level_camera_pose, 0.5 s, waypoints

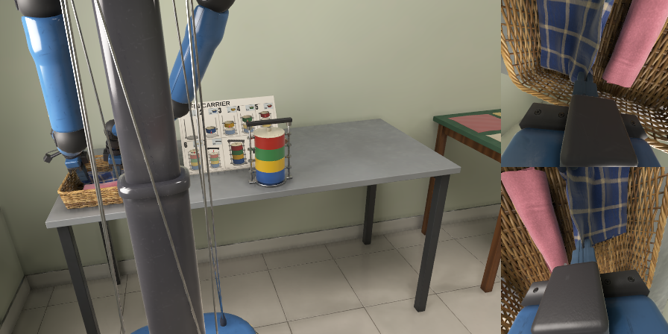R -558 664 1435, -23 92 31, -15 -35 93, 3. L -681 663 1415, 1 94 34, 15 34 -93, 3. Base. Camera 715, -2 42 91, 100 4 0
R361666609477592531485465593003 L330666604501594534515534407003 B500500500

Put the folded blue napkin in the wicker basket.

R361668606477592531485466593001 L330668601501594534515534407002
